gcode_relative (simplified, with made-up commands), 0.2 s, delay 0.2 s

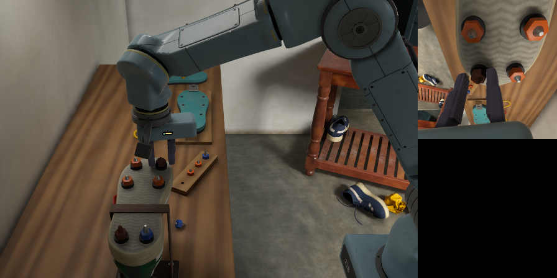R 592 -77 205, 0 -1 -100, 98 19 0, 26. Camera 491 570 681, 0 -83 -55, -100 0 1

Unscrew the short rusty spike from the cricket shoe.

G91 G1 X-2.1 Y-3.7 Z-0.2 A0.1 B-0.2 C-23.3 S25.7
